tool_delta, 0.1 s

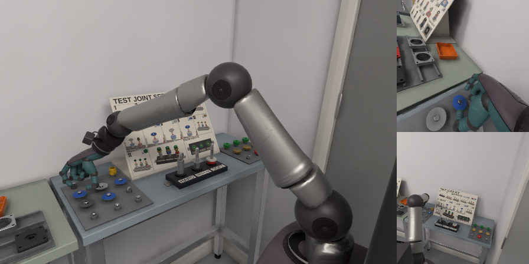R -346 412 661, -7 96 -25, -97 0 25, 31, tips 15 15 108, 16 79 108, 6 43 74, -10 40 66, -21 39 60. Base. Camera 428, 1 32 95, 100 -3 0

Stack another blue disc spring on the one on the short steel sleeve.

R496499514500500500496t500502500i500498500m500500500r500500500l500500499
